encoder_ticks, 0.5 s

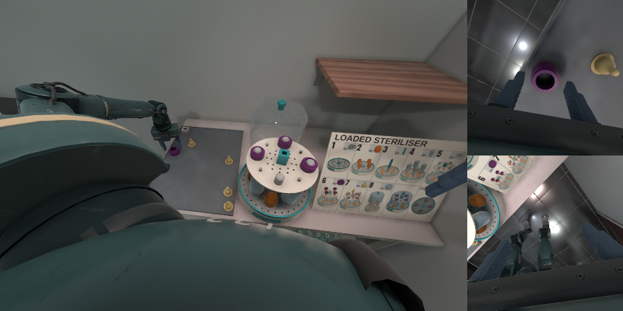R joints 106 52 -87 112 -75 101 -118, 404 -213 357, 0 0 -100, 0 -100 0, 110. L joints 54 83 -86 72 -84 59 37, 346 607 50, 0 0 -100, 76 -65 0, 61. Torso joints 491. Base. Head 36 49. Camera 92 46 597, 53 39 -75, 59 -80 0
3251,2644,1063,3324,1197,3196,700,110,2665,2988,1068,2869,1095,2715,2470,61,491,0,0,2048,2462,2602

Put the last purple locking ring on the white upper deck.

3251,2644,1063,3324,1197,3196,700,110,2639,2958,1060,2832,1108,2682,2456,61,491,0,0,2048,2462,2602
